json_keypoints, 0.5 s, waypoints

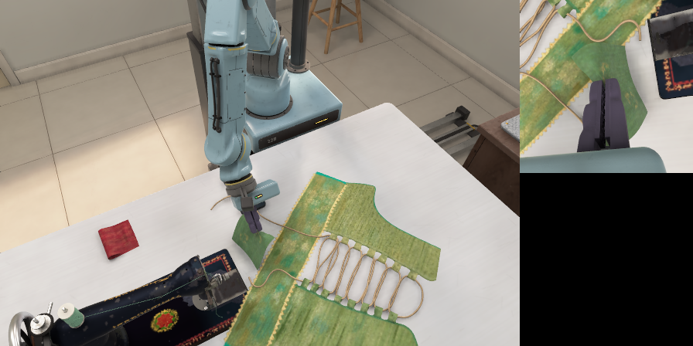R 496 -258 94, 63 0 -77, -1 -100 0, 1. Camera 932 -445 858, -58 27 -77, 45 89 -2
{"arm": {"points": [420.4, -257.5, 187.0, 496.4, -246.9, 94.1, 496.2, -268.2, 94.0]}}

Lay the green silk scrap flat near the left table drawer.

{"arm": {"points": [420.2, -244.3, 222.7, 496.2, -233.7, 129.9, 496.3, -254.0, 129.8]}}
